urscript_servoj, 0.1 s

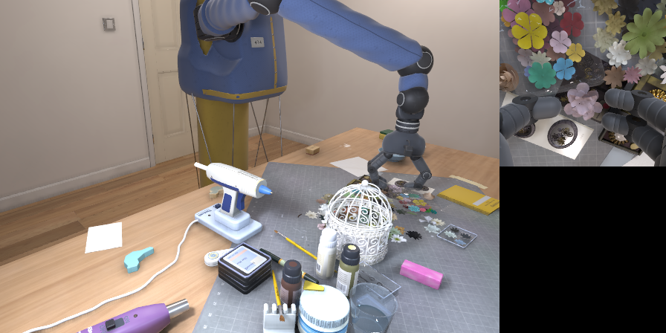R joints 101 27 -124 79 -64 15 -65, 902 -235 761, 0 -1 -100, -89 -45 1, 47, tips 0 -36 159, 15 34 160, -15 34 160. Torso joints 607. Camera 1229 -1184 1205, -65 66 -39, 71 70 1
servoj([1.7705, 0.4731, -2.1638, 1.3777, -1.1166, 0.2590, -1.1288])
rq_move(177)
set_thumb([0.000, -0.036, 0.159])
set_index([0.015, 0.034, 0.160])
set_middle([-0.015, 0.034, 0.160])
set_torso([0.607])

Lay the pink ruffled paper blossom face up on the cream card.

servoj([1.7668, 0.4739, -2.1638, 1.3787, -1.1129, 0.2541, -1.1276])
rq_move(176)
set_thumb([0.000, -0.035, 0.158])
